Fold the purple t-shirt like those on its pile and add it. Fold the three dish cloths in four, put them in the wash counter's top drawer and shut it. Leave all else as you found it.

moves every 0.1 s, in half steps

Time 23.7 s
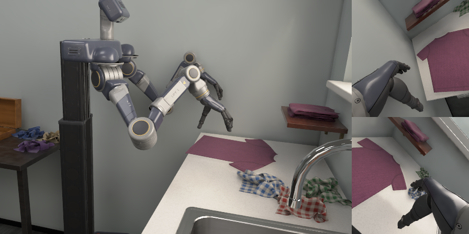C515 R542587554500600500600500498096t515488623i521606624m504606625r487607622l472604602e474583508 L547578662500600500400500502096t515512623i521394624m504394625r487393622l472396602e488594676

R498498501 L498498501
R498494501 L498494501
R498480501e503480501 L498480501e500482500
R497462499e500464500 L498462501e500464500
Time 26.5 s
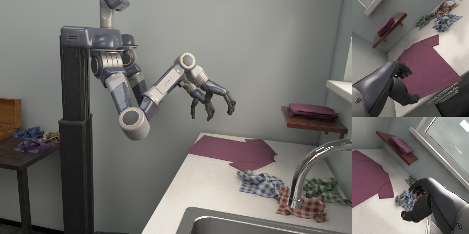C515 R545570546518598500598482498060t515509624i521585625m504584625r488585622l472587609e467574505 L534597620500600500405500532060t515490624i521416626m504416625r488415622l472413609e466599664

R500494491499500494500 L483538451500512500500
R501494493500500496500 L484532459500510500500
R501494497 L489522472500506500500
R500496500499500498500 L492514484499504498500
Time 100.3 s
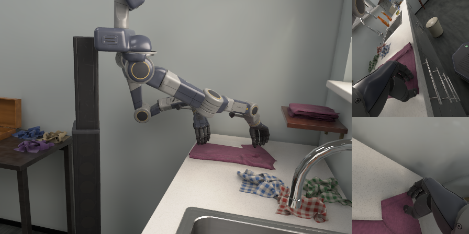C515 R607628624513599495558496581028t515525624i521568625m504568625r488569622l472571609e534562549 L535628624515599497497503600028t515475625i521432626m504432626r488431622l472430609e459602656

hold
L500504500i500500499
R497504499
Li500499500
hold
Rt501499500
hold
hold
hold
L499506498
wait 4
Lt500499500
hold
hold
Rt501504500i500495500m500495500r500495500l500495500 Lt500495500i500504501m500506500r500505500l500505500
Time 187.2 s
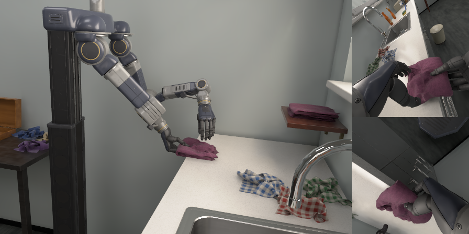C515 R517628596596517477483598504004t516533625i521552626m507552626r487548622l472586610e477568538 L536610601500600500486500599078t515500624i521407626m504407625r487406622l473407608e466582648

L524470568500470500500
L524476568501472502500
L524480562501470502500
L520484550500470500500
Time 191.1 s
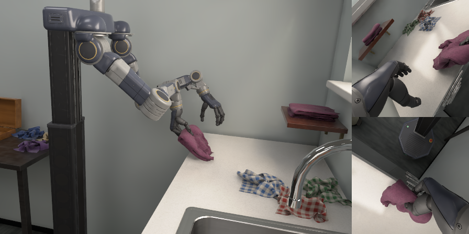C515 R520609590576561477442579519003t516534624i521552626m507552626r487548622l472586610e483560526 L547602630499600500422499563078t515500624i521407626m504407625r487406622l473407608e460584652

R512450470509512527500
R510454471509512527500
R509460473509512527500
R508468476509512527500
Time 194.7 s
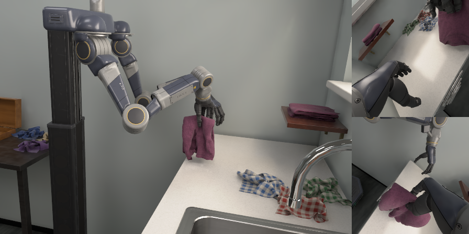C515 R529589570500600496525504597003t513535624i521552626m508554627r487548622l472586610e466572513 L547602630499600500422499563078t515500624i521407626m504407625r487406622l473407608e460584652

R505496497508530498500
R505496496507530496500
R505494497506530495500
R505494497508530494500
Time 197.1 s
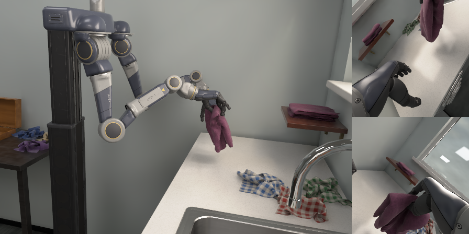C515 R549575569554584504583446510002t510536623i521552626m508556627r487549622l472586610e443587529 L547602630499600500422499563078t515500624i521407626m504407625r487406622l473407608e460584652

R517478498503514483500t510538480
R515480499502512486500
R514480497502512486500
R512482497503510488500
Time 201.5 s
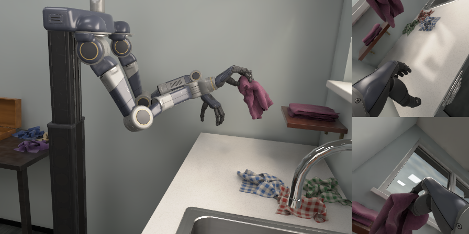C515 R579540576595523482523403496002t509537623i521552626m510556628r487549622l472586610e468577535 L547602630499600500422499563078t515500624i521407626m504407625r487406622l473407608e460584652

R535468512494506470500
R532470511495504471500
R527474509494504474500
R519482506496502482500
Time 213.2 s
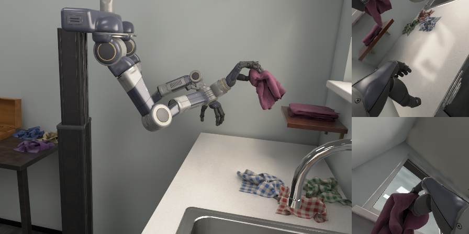C515 R588532578597497476497400501001t509538623i521552626m510556628r487549622l472586610e484576535 L547602630499600500422499563078t515500624i521407626m504407625r487406622l473407608e461586654

R460498450499508498500 L475500463500508500500 B516500521
R461500448499508498500 L476500460500510500500 B516501521
R461500448500510500500 L475498459499510498500 B516501521
R459498453500510500500 L474498461500508500500 B516501521
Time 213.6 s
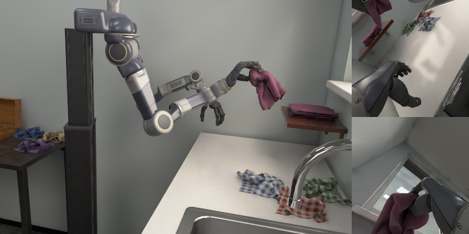C515 R588532578597497476497400501001t509538623i521552626m510556628r487549622l472586610e486582535 L547602630500600500422500563078t515500624i521407626m504407625r487406622l473407608e461587655

R461498452501508497500 L475498463500508500500 B516501521
R464498453499508498500 L477498462498508501500 B515501520
R465498455500508500500 L478500464498508501500 B514500519
R465498457500508500500 L479500466500508500500 B513500518
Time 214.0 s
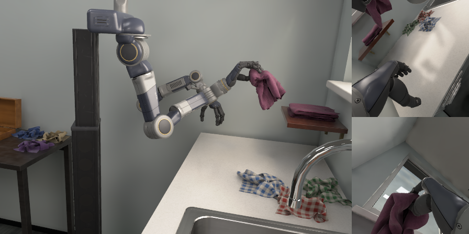C515 R588532579597497476497400501001t509538623i521552626m510556628r487549622l472586610e486586537 L547602630499600500422500563078t515500624i521407626m504407625r487406622l473407608e462588657

R467498460499506498500 L481498469500506500500 B513500517
R472498465499506498500 L482498473500506500500 B512500515
R477498471500506500500 L486500476 B510500513
R480500477500504500500 L488500479500504500500 B508501511
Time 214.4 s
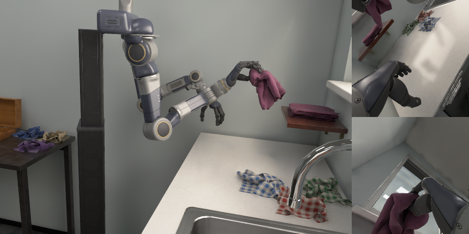C515 R588532579597496476497400501001t509538623i521552626m510556628r487549622l472586610e485588540 L547602630499600500422499563078t515500624i521407626m504407625r487406622l473407608e463588658

R480498478502504499500 L488498484 B507501509
R483496484 L489498487500504500500 B505500507
R490498489 L494498492 B503500504
R494500492 B502500502
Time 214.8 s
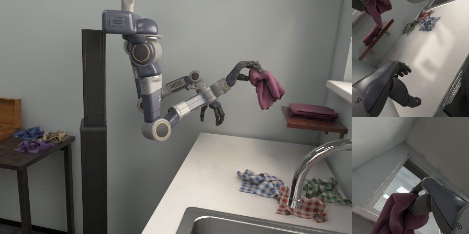C515 R588532579597497477497400500001t509538623i521552626m510556628r487549622l472586610e484589542 L547602630499600500422499563078t515500624i521407626m504407625r487406622l473407608e463589659

L496498497
hold
hold
hold
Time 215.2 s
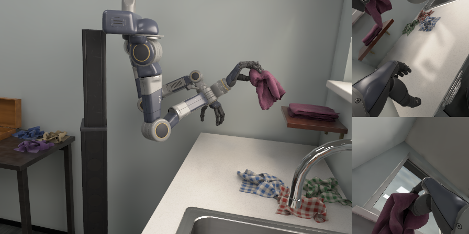C515 R588532579597497477496400500001t509538623i521552626m510556628r487549622l472586610e484589542 L547602630499600500422499563078t515500624i521407626m504407625r487406622l473407608e463589659

hold
hold
hold
hold
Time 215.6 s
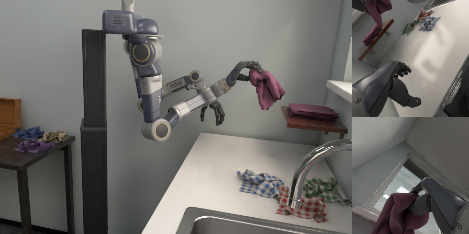C515 R588532579597497477497400500001t509538623i521552626m510556628r487549622l472586610e484589542 L547602630499600500422499563078t515500624i521407626m504407625r487406622l473407608e463589659

hold
hold
hold
hold
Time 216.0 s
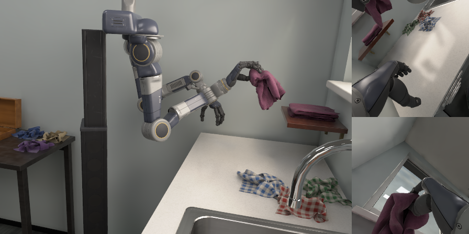C515 R588532579597497477496400500001t509538623i521552626m510556628r487549622l472586610e484589542 L547602630499600500422499563078t515500624i521407626m504407625r487406622l473407608e463589659

hold
hold
hold
hold
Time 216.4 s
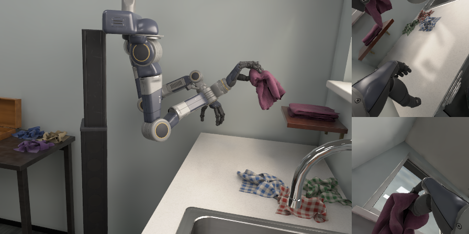C515 R588532579597497477496400500001t509538623i521552626m510556628r487549622l472586610e484589542 L547602630499600500422499563078t515500624i521407626m504407625r487406622l473407608e463589659

hold
hold
hold
hold
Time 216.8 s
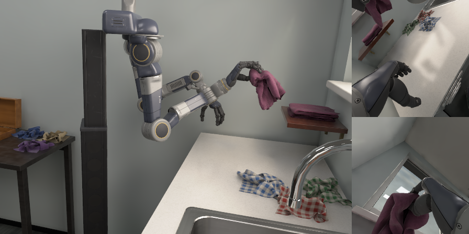C515 R588532579597497477496400500001t509538623i521552626m510556628r487549622l472586610e484589542 L547602630499600500422499563078t515500624i521407626m504407625r487406622l473407608e463589659

hold
hold
hold
hold
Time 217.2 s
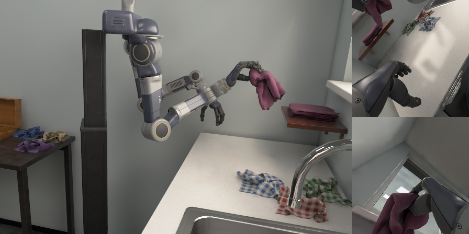C515 R588532579597497477496400500001t509538623i521552626m510556628r487549622l472586610e484589542 L547602630499600500422499563078t515500624i521407626m504407625r487406622l473407608e463589659

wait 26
R501496502
R507490505500500500500
R517484512501500502500
R525478519500502504500
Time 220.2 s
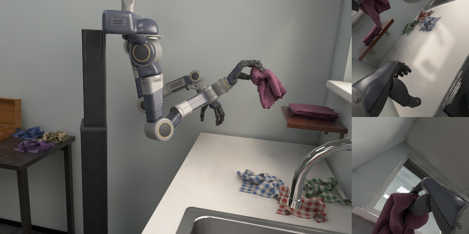C515 R590530580597497477497400500001t509538623i521552626m510556628r487549622l472586610e488588542 L547602630499600500422499563078t515500624i521407626m504407625r487406622l473407608e463589659

R536470523500502504500
R544466525500502504500
R550466525501502506500
R552470524501502506500
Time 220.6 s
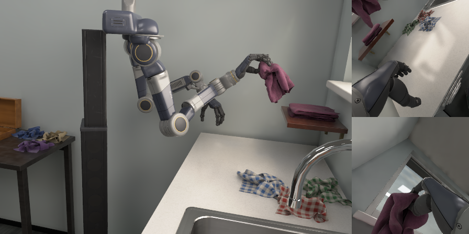C515 R600524585597502475502400499001t509538623i521552626m510556628r487549622l472586610e503584544 L547602630499600500422499563078t515500624i521407626m504407625r487406622l473407608e463589659

R553474521501502506500
R554478518503502505500
R554486516503502505500
R555492513500502504500
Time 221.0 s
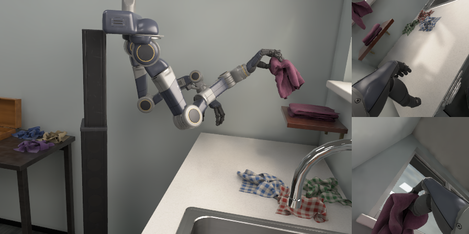C515 R613520590596506473506400498001t509538623i521551626m510556628r487549622l472586610e515577549 L547602630499600500422499563078t515500624i521407626m504407625r487406622l473407608e463589659

R559496511500502504500
R562498512502500504500
R564498509502500504500
R563498507500500504500
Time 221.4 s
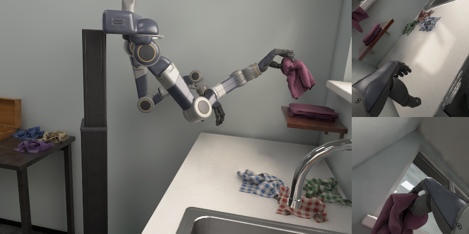C515 R627520592596510472509400497001t509538623i521551626m510556628r487549622l472586610e524569553 L547602630499600500422499563078t515500624i521407626m504407625r487406622l473407608e463589659

R564496504500500504500
R563496501502500504500
R562498494502500504500
R560500491502500504500
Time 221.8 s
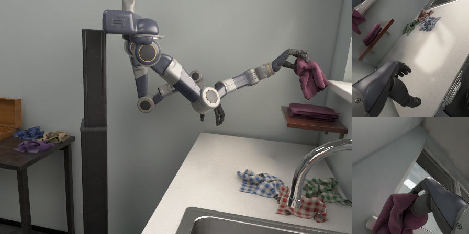C515 R642520592595513472512401496001t509538623i521551626m510556628r487549622l472586610e532559557 L547602630499600500422499563078t515500624i521407626m504407625r487406622l473407608e463589659

R556504488500500504500
R551508486500500504500
R543512488502500504500
R533512490
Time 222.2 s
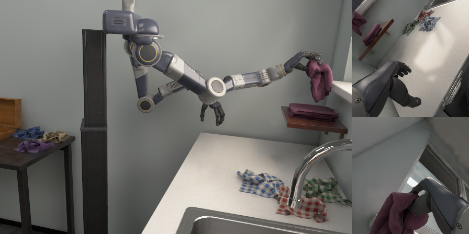C515 R654522590595516472515401495001t509537623i521551626m510556628r487549622l472586610e537550560 L547602630499600500422499563078t515500624i521407626m504407625r487406622l473407608e463589659

R522508494501500502500
R511504495
hold
hold
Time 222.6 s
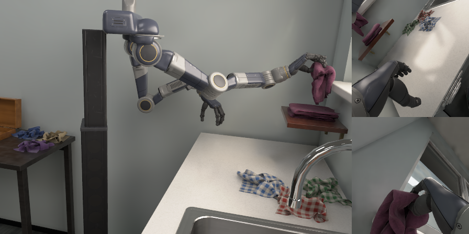C515 R658524589594517472516401495001t509537623i521551626m510556628r487549622l472586610e539546562 L547602630499600500422499563078t515500624i521407626m504407625r487406622l473407608e463589659

R496498500
hold
hold
hold
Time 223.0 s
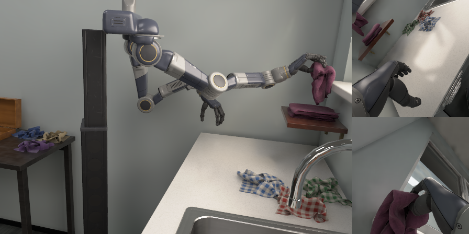C515 R658524589594517472516401495001t509537623i521551626m510556628r487549622l472586610e539546562 L547602630499600500422499563078t515500624i521407626m504407625r487406622l473407608e463589659

hold
hold
hold
hold
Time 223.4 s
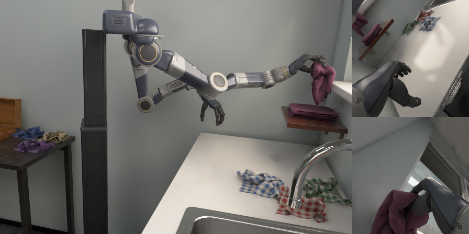C515 R658524589594517472516401495001t509537623i521551626m510556628r487549622l472586610e539546562 L547602630499600500422499563078t515500624i521407626m504407625r487406622l473407608e463589659

hold
hold
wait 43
R493498499499500498500
R489498501498500496500
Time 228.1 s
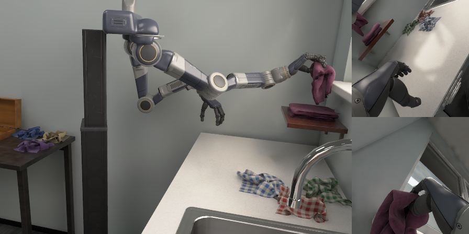C515 R658524589594516471515401495001t509537623i521551626m510556628r487549622l472586610e539547562 L547602630499600500422499563078t515500624i521407626m504407625r487406622l473407608e463589659

R486498503496500491500
R479496503496500487500
R473498504493500481500
R470500506494498478500
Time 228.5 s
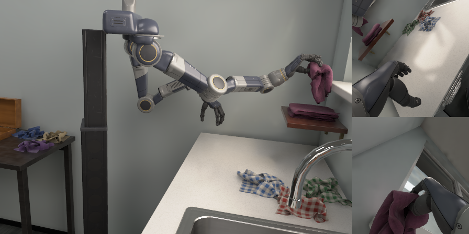C515 R654523590596504471504400499001t509538623i521551626m510556628r487549622l472586610e538549561 L547602630499600500422499563078t515500624i521407626m504407625r487406622l473407608e463589659

R469512504495498485500
R469522504497500490500
R470532506
R470536508498500496500
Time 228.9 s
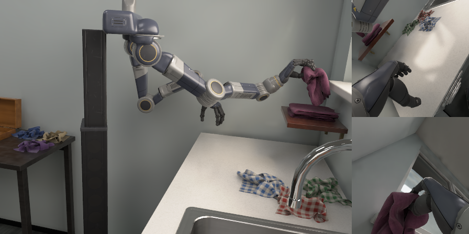C515 R648529591596498472498400501001t509538623i521551626m510556628r487549622l472586610e536553559 L547602630499600500422499563078t515500624i521407626m504407625r487406622l473407608e463589659

R468534507500500500500
R467528505502500504500
R465524506501500506500
R465524506501500506500
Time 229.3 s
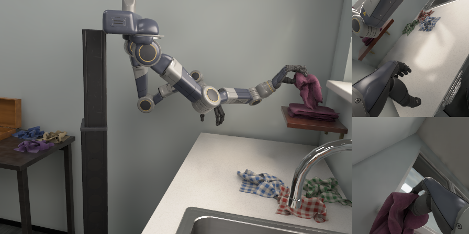C515 R641536593596501472501400500001t509538623i521551626m510556628r487549622l472586610e531560556 L547602630499600500422499563078t515500624i521407626m504407625r487406622l473407608e463589659

R465526506501500506500
R466526508501500506500
R466528508504500507500
R468528507504502507500
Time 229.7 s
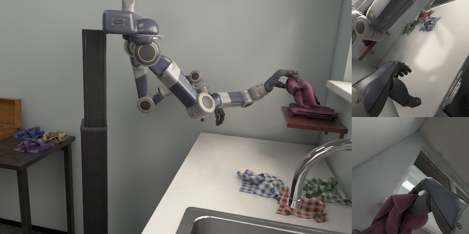C515 R634542594596507472507400498001t509538623i521551626m510556628r487549622l472586610e526567555 L547602630499600500422499563078t515500624i521407626m504407625r487406622l473407608e463589659

R468528507502500508500
R470530506502500508500
R471530505502500508500
R472530507502500508500
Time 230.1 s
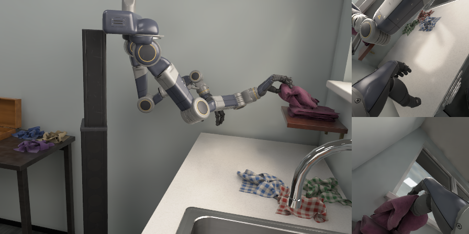C515 R628549596595513472513401497001t509538623i521551626m510556628r487549622l472586610e521571554 L547602630499600500422499563078t515500624i521407626m504407625r487406622l473407608e463589659

R472532507504500507500
R474532506503500505500
R476532505501500506500
R478530504501500506500
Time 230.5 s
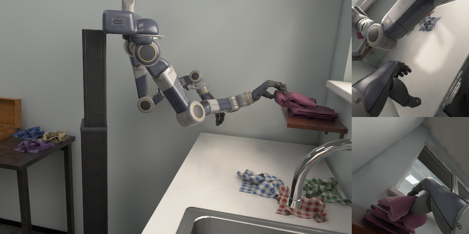C515 R623557597594519472518402495001t509537623i521551626m510556628r487549622l472586610e517575554 L547602630499600500422499563078t515500624i521407626m504407625r487406622l473407608e463589659

R483524502502500504500
R487518502502500504500
R490510503
R494506501
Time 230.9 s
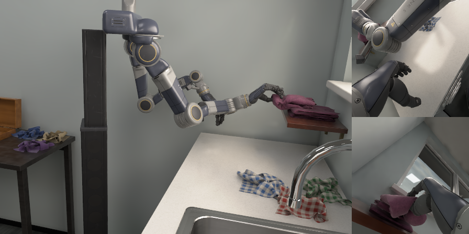C515 R621561598594521472520402494001t509537623i521551626m510556628r487549622l472586610e515577554 L547602630499600500422499563078t515500624i521407626m504407625r487406622l473407608e463589659

hold
hold
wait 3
R496498500
hold
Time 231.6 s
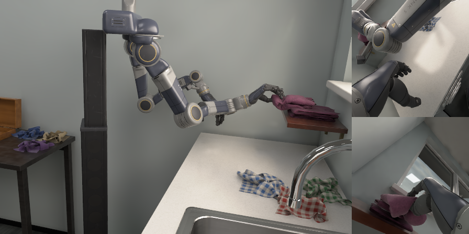C515 R621561598594521472520402494001t509537623i521551626m510556628r487549622l472586610e515577554 L547602630499600500422499563078t515500624i521407626m504407625r487406622l473407608e463589659

hold
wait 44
R503498496501500502500
R509496496503500505500
R517496494502500508500
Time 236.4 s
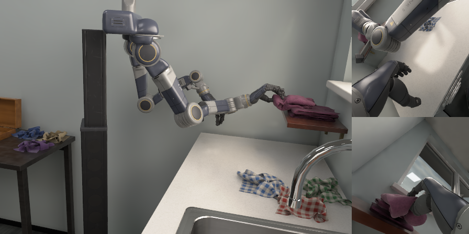C515 R622561597593523472522403493001t509537623i521551626m510556628r487549622l472586610e515576554 L547602630499600500422499563078t515500624i521407626m504407625r487406622l473407608e463589659

R522494494502500508500
R523494493502500508500
R524496495504500509500
R525496492504500509500
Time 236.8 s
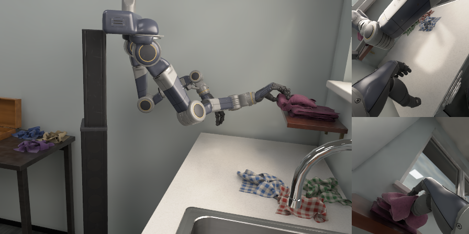C515 R628561596591530473529405491001t509537623i521551626m510556628r487549622l472586610e518574555 L547602630499600500422499563078t515500624i521407626m504407625r487406622l473407608e463589659

R523496493502500508500
R517496494501500506500
R512496497502500504500
R505498497502500504500
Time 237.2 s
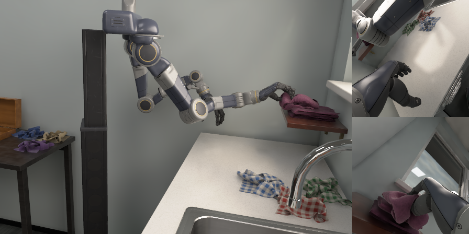C515 R632560595590534473533406490001t509537623i521551626m510556628r487549622l472586610e520573556 L547602630499600500422499563078t515500624i521407626m504407625r487406622l473407608e463589659

hold
hold
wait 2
Rt510533484i498480490m495485493r500501500l501499500
Rt508513495i499497498m495497496r499512501l500497500
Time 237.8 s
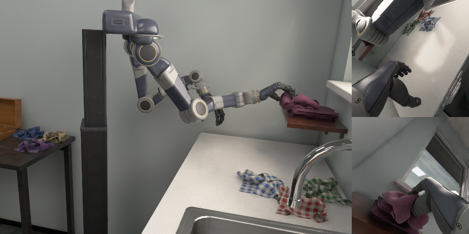C515 R632560595590535473533406490002t508537623i521552626m508557628r487550622l472585610e520572556 L547602630499600500422499563078t515500624i521407626m504407625r487406622l473407608e463589659

Rt507489501i501519501m496512498r500521500l500497500
Rt507480501i500524499m498518497r500521500l500495499
Rt506477502i500523498m498518498r501518500
Rt503481500i499511498m499510499r501509499
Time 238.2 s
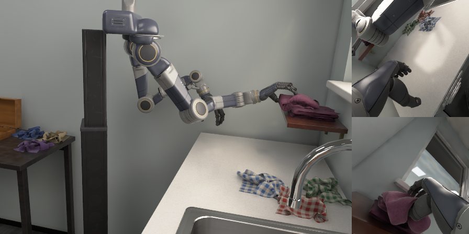C515 R632560595590535473533406490042t515519624i521576625m504576625r487575623l472579609e520572556 L547602630499600500422499563078t515500624i521407626m504407625r487406622l473407608e463589659

Rt502488500i500503500m499503500l500499500
Rt502492500i500499501
Rt501495500
Rt500498500i500499500
R497498499499500498500t500500501
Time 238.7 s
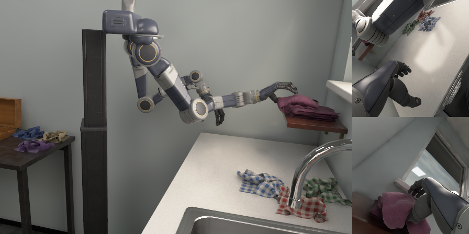C515 R632560595590535473533406490051t516511624i521577626m504577625r488576621l472579609e520572556 L547602630499600500422499563078t515500624i521407626m504407625r487406622l473407608e463589659

Rt500502501
Rt500503501
Rt499503500
Rt499503500
Rt499504500
hold
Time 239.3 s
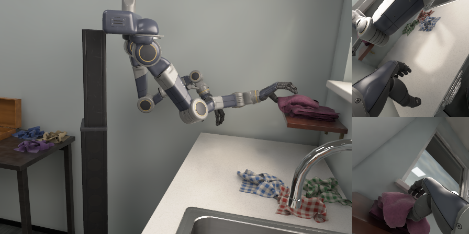C515 R632560595590534473533406490046t515516625i521576625m504577625r488576621l472579609e520572556 L547602630499600500422499563078t515500624i521407626m504407625r487406622l473407608e463589659

Rt500503500
Rt500503500
R496496500
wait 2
Rt500500499
Rt500499500
Rt500499500
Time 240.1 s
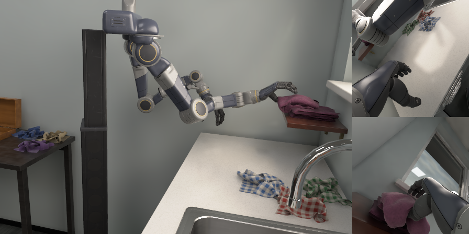C515 R632560595590534473533406490044t515518624i521576625m504577625r488576621l472579609e520573556 L547602630499600500422499563078t515500624i521407626m504407625r487406622l473407608e463589659

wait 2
R492498502
R484498503
R470498506
R458498509
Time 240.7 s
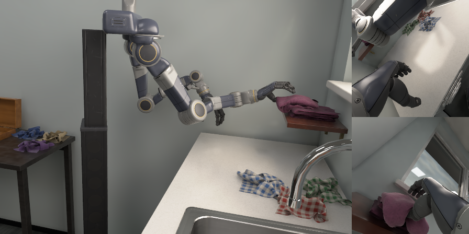C515 R628560596590534473533406490044t515518624i521576625m504577625r488576621l472579609e518574555 L547602630499600500422499563078t515500624i521407626m504407625r487406622l473407608e463589659

R446496513500498500500
R435494514501498502500
R431486509501496506500
R435478508503492510500
